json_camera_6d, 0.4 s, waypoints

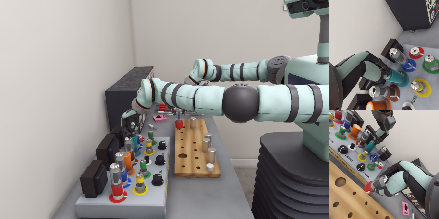R 57 11 866, 3 94 35, -100 2 4, 23, tips 13 18 104, 18 54 106, 3 54 105. L -121 88 777, 3 94 35, 92 11 -37, 0, tips 13 -38 101, 18 -44 103, 3 -44 103. Base. Camera 494, -3 -94 -35
{"right": {"position": [0.057, 0.011, 0.866], "rotation": [-0.032, 0.346, -0.938, -0.999, 0.016, 0.040], "gripper": 0.023, "thumb": [0.013, 0.018, 0.104], "index": [0.018, 0.054, 0.106], "middle": [0.003, 0.054, 0.105]}, "left": {"position": [-0.121, 0.088, 0.777], "rotation": [0.384, -0.335, 0.861, 0.923, 0.108, -0.369], "gripper": 0.000, "thumb": [0.013, -0.038, 0.101], "index": [0.018, -0.044, 0.103], "middle": [0.003, -0.044, 0.103]}, "base": [0.000, 0.000, 0.000]}

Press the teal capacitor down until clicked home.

{"right": {"position": [0.058, 0.011, 0.866], "rotation": [-0.032, 0.348, -0.937, -0.999, 0.016, 0.040], "gripper": 0.008, "thumb": [0.014, 0.027, 0.103], "index": [0.018, 0.046, 0.104], "middle": [0.004, 0.052, 0.104]}, "left": {"position": [-0.119, 0.107, 0.783], "rotation": [0.383, -0.334, 0.861, 0.923, 0.107, -0.369], "gripper": 0.010, "thumb": [0.012, -0.027, 0.105], "index": [0.019, -0.052, 0.106], "middle": [0.003, -0.050, 0.106]}, "base": [0.000, 0.000, 0.000]}
